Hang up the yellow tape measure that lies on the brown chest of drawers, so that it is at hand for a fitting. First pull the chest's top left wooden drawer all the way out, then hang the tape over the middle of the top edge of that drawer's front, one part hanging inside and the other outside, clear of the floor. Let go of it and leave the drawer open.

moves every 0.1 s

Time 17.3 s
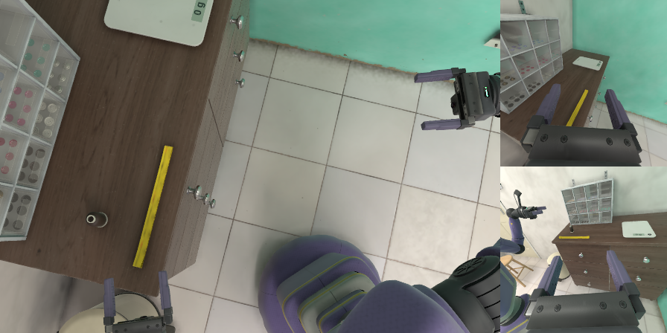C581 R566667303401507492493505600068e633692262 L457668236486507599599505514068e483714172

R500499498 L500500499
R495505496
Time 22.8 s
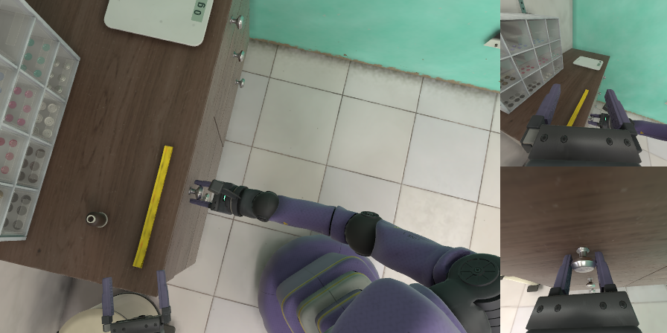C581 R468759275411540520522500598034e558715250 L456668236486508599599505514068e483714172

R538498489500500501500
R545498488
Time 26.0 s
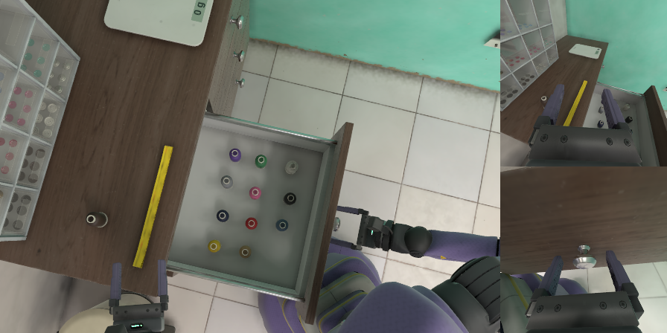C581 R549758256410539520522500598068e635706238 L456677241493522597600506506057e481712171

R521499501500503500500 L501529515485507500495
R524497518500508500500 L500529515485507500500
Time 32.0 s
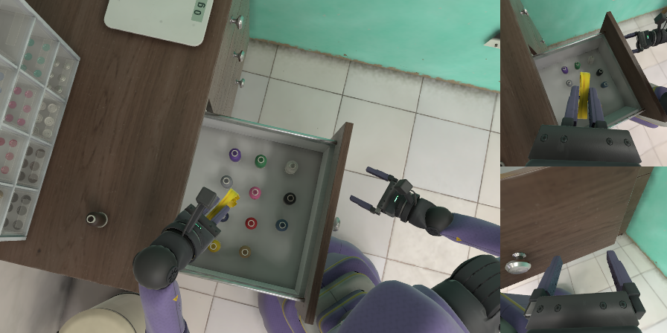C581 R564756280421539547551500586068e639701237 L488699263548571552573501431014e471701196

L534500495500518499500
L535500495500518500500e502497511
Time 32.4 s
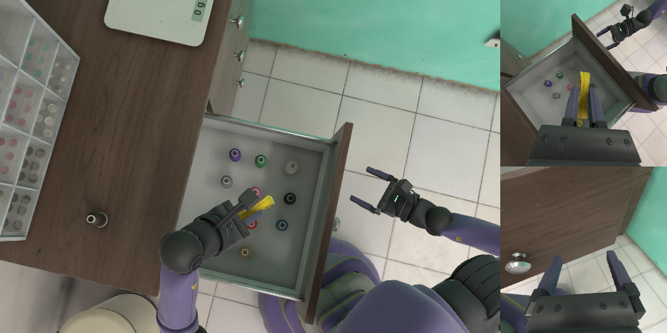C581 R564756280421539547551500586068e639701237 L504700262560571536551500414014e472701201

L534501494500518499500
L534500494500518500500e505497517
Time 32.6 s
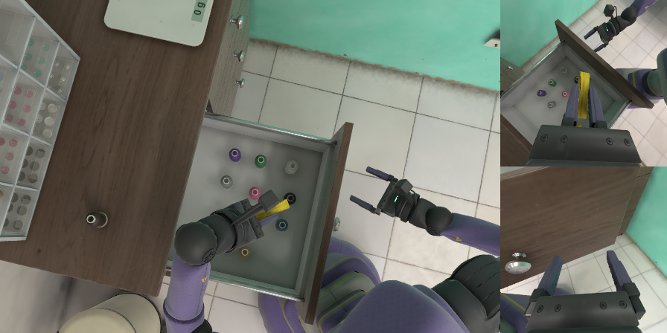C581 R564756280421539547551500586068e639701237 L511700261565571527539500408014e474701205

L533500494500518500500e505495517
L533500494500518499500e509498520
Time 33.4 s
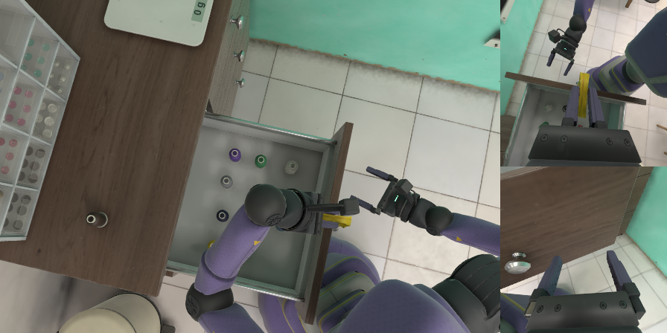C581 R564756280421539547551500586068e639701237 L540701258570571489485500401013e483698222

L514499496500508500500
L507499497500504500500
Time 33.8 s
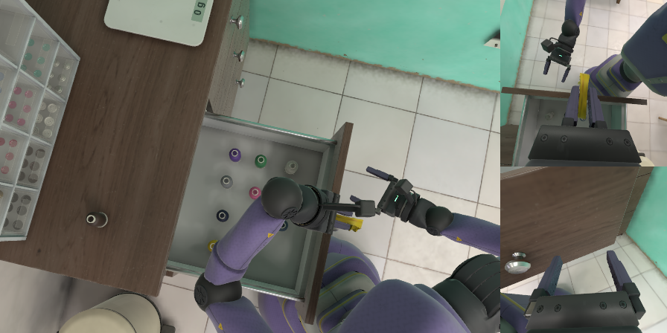C581 R564756280421539547551500586068e639701237 L544701257569571484478500403013e486698225

hold
hold
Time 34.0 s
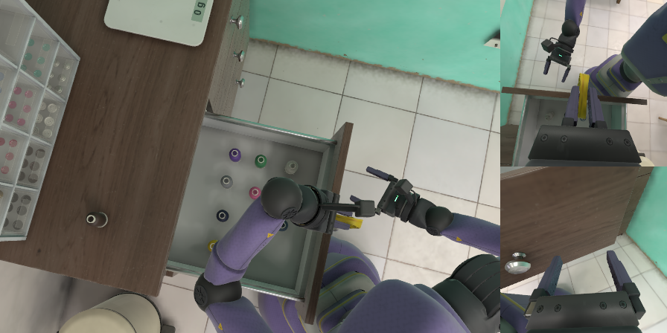C581 R564756280421539547551500586068e639701237 L544701257569571484478500402013e486698225

hold
L499500498
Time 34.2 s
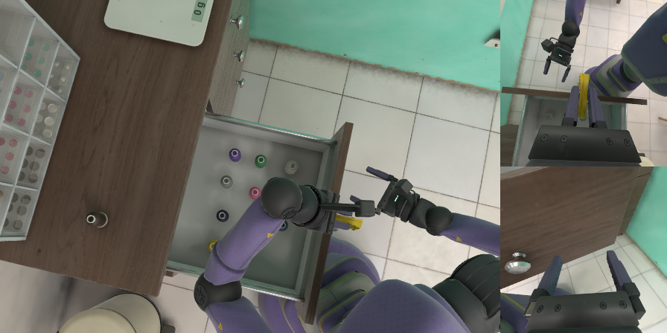C581 R564756280421539547551500586068e639701237 L544701257569571484478500402013e486698225

hold
hold
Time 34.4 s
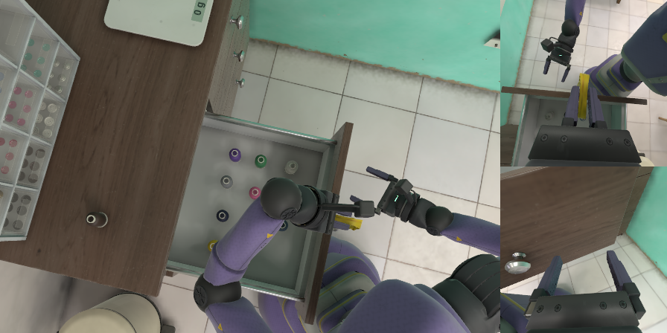C581 R564756280421539547551500586068e639701237 L544701257569571484478500402013e486698224

L500499499
hold
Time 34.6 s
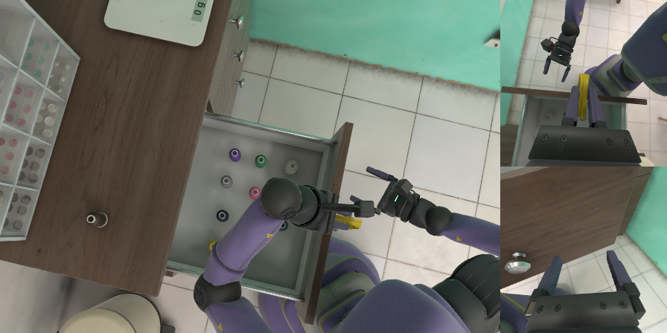C581 R564756280421539547551500586068e639701237 L544701257569571484478500402013e486698225

hold
hold
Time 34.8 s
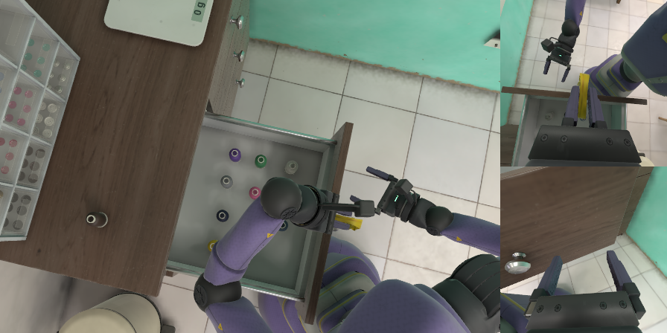C581 R564756280421539547551500586068e639701237 L544701257569571484478500402013e486698225

hold
hold
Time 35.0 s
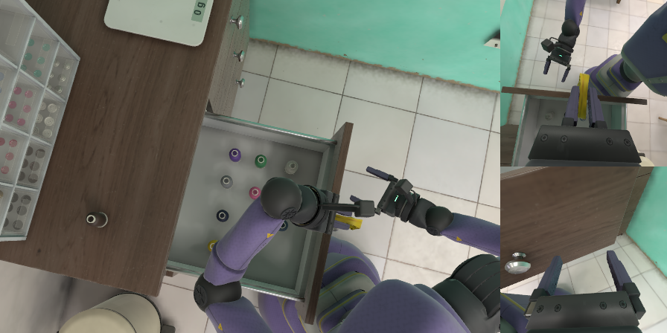C581 R564756280421539547551500586068e639701237 L544701257569571484478500402013e486698225

hold
hold
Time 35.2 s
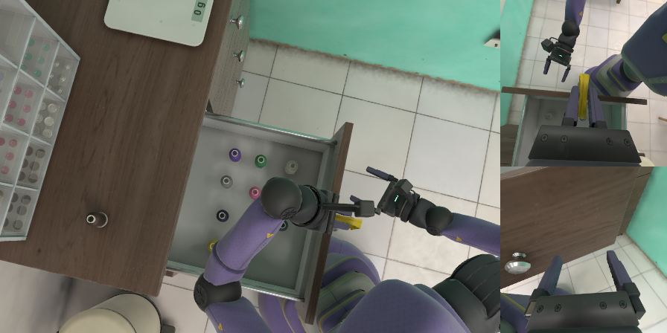C581 R564756280421539547551500586068e639701237 L544701257569571484478500402013e486698225

hold
hold
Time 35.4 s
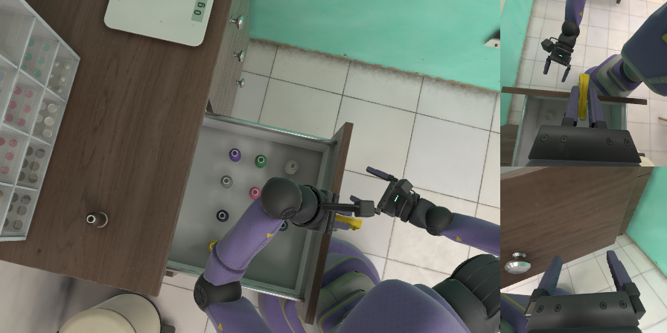C581 R564756280421539547551500586068e639701237 L544701257569571484478500402013e486698225

hold
hold
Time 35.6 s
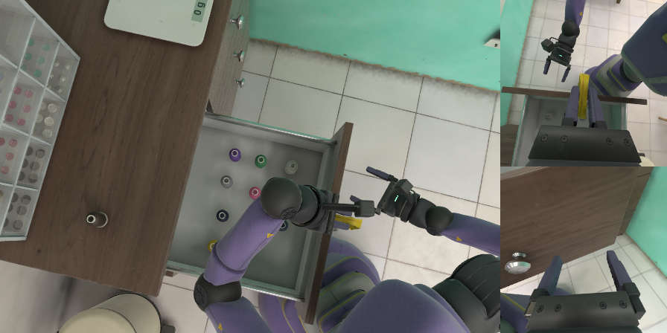C581 R564756280421539547551500586068e639701237 L544701257569571484478500402013e486698225

hold
hold
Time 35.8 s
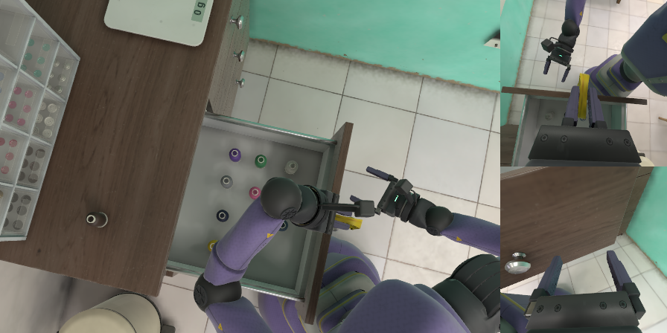C581 R564756280421539547551500586068e639701237 L544701257569571484478500402013e486698225

hold
hold
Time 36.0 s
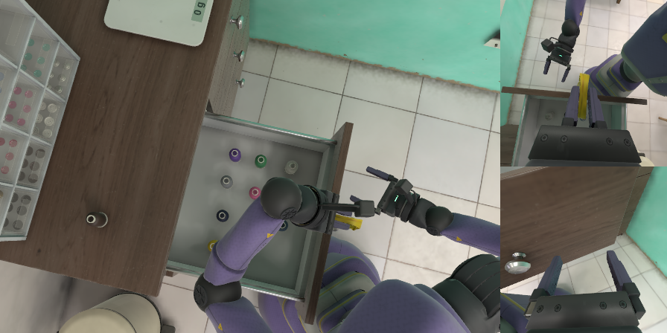C581 R564756280421539547551500586068e639701237 L544701257569571484478500402013e486698225

hold
hold
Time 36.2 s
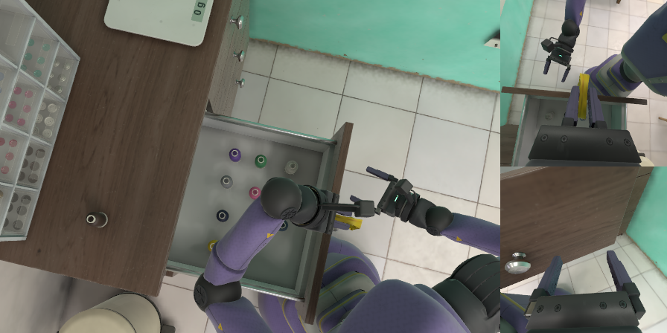C581 R564756280421539547551500586068e639701237 L544701257569571484478500402013e486698225

hold
hold
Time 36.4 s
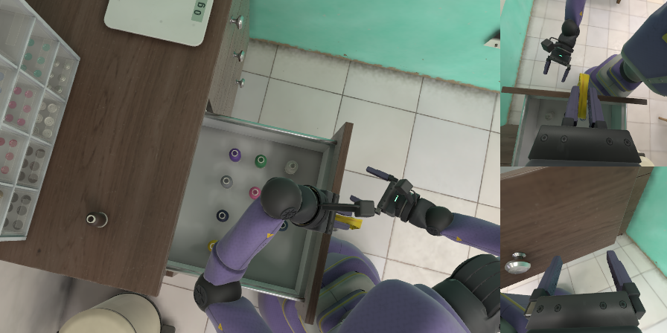C581 R564756280421539547551500586068e639701237 L544701257569571484478500402013e486698225

hold
hold
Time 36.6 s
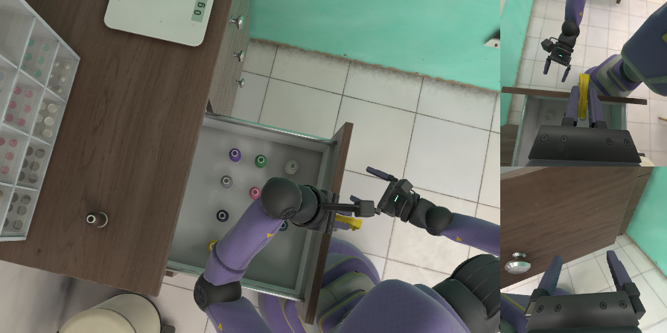C581 R564756280421539547551500586068e639701237 L544701257569571484478500402013e486698225

hold
hold
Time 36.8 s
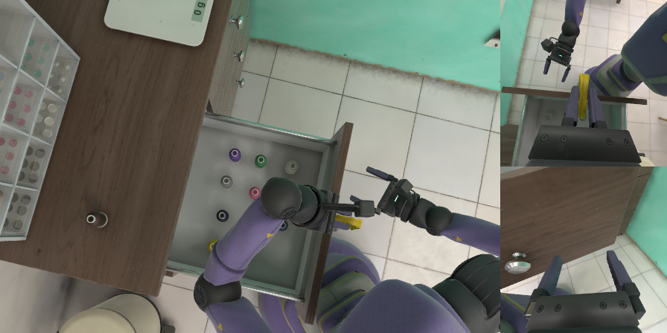C581 R564756280421539547551500586068e639701237 L544701257569571484478500402013e486698225

hold
hold
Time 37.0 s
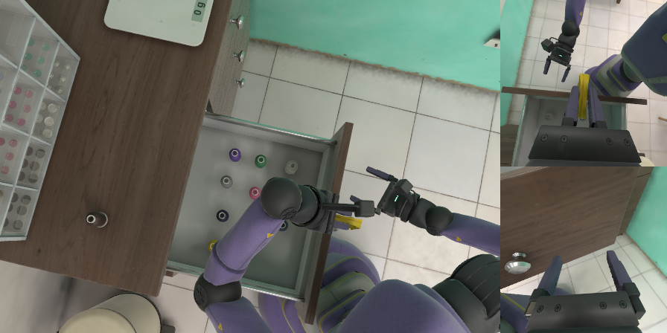C581 R564756280421539547551500586068e639701237 L544701257569571484478500402013e486698225

L499510499
L499521499
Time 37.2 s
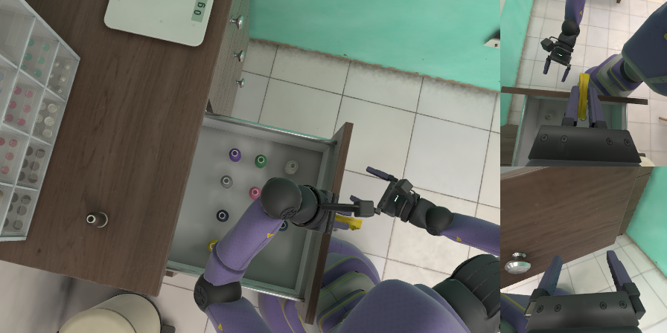C581 R564756280421539547551500586068e639701237 L544703257569571484478500403013e486699224

L500529498
L500535498
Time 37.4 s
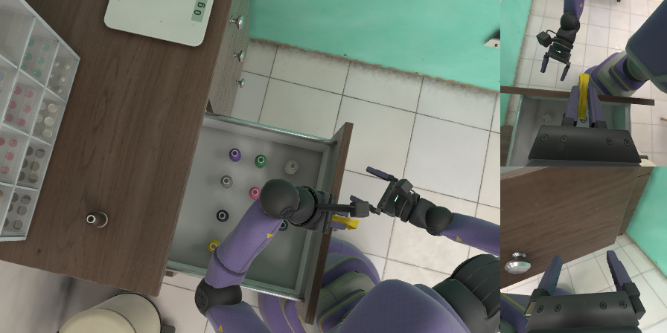C581 R564756280421539547551500586068e639701237 L544710257569571484478500403013e486702221

L499533499
L500527499
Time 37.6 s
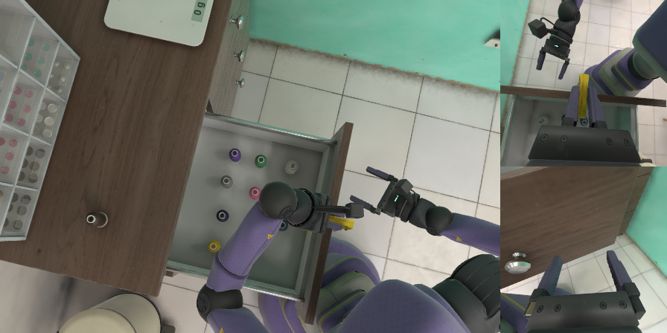C581 R564756280421539547551500586068e639701237 L544718257569571484478500403013e487705219

L500523499
L499521499
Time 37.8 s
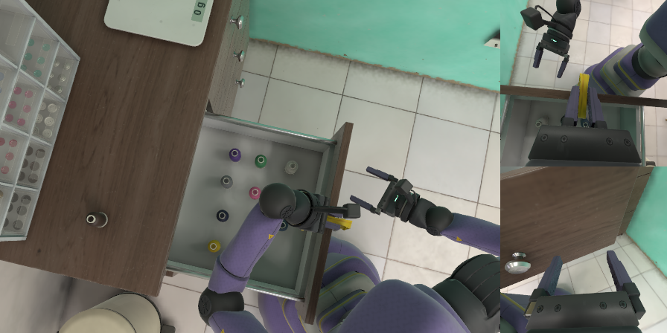C581 R564756280421539547551500586068e639701237 L544723257569571484478500403013e487707217

L499519499
L500515498
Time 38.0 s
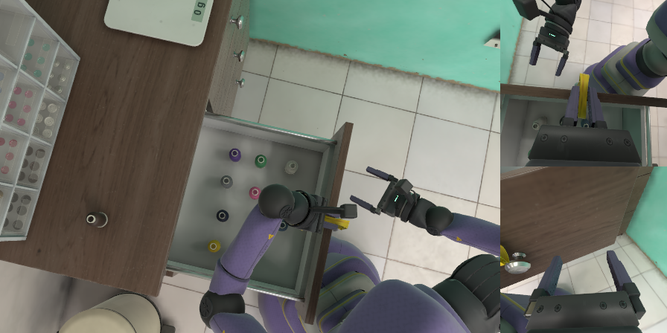C581 R564756280421539547551500586068e639701237 L544728257569571484478500403013e488708216

L500508498
L500502499
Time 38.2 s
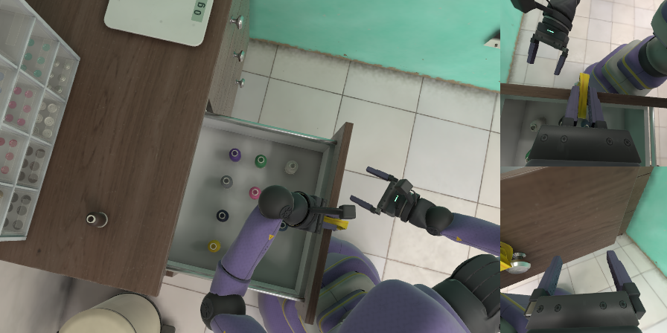C581 R564756280421539547551500586068e639701237 L544730257569571484478500402013e488709215

hold
hold
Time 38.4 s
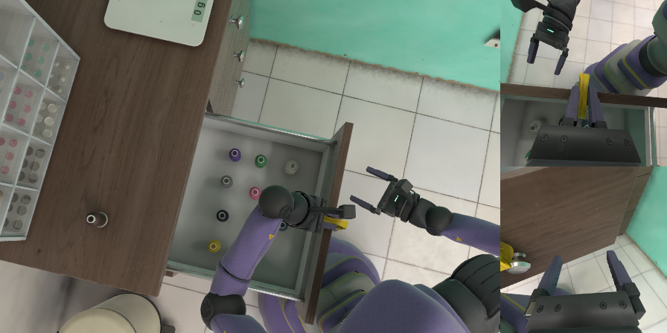C581 R564756280421539547551500586068e639701237 L544730257569571484478500402013e488709215

hold
hold
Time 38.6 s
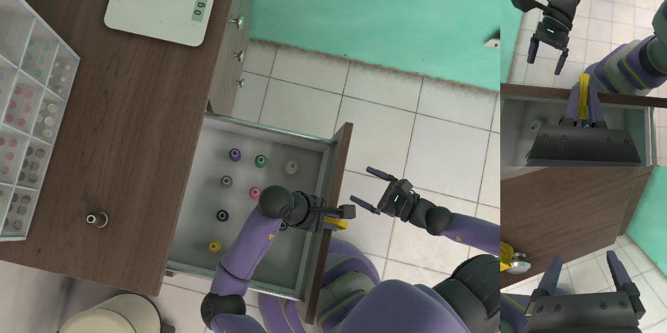C581 R564756280421539547551500586068e639701237 L544730257569571484478500402013e488709215

hold
hold
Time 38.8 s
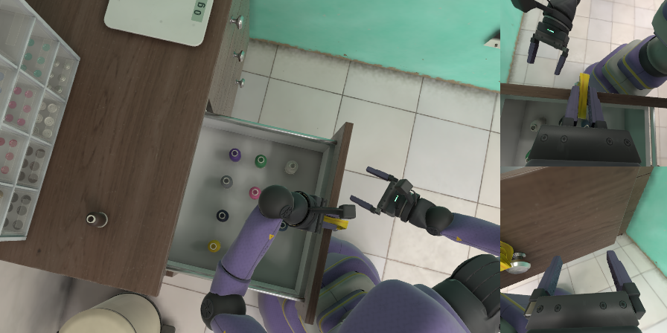C581 R564756280421539547551500586068e639701237 L544730257569571484478500402013e488709215

hold
hold
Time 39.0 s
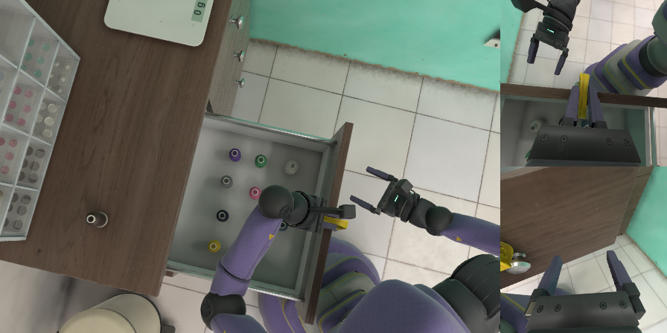C581 R564756280421539547551500586068e639701237 L544730257569571484478500402013e488709215

L500499499500500499533
hold
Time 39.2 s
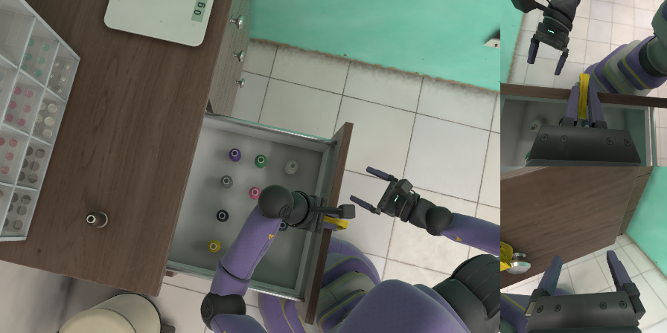C581 R564756280421539547551500586068e639701237 L544730257569570484478500402017e488709215

L500499498500500500500
hold
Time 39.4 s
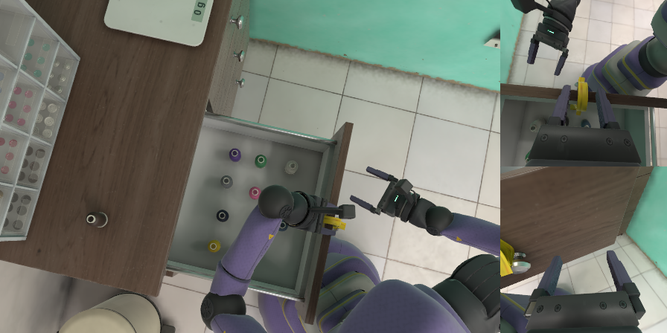C581 R564756280421539547551500586068e639701237 L544730257569571484478500402045e488709215

L499500499
hold
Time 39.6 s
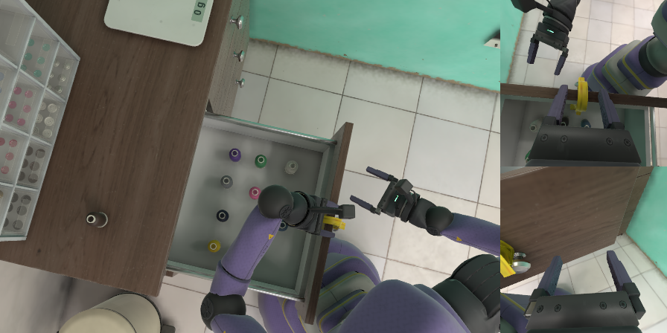C581 R564756280421539547551500586068e639701237 L544730257569571484478500402046e488709215

L499497499
L496489499
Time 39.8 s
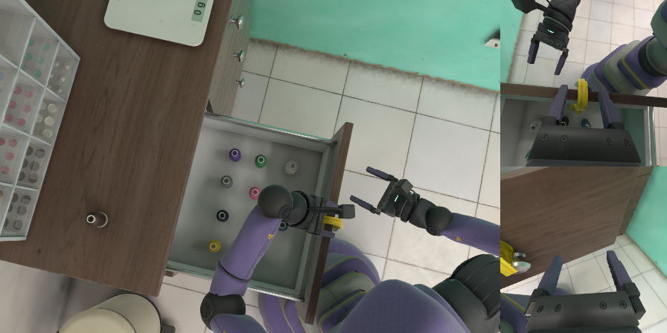C581 R564756280421539547551500586068e639701237 L543729257569571484478500402046e488709215

L491480500500499500504
L484472502500496500500
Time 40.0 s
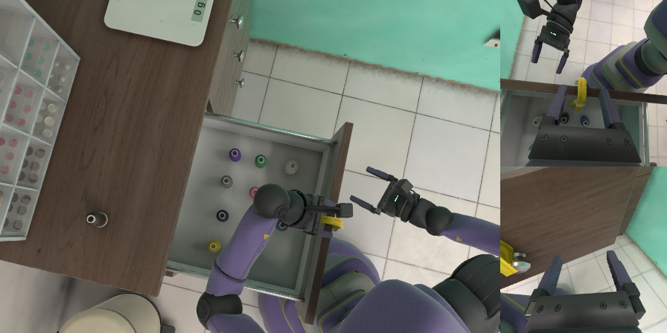C581 R564756280421539547551500586068e639701237 L541724257569571485479500402050e486707216

L479468502500492500509
L477470501500488500500
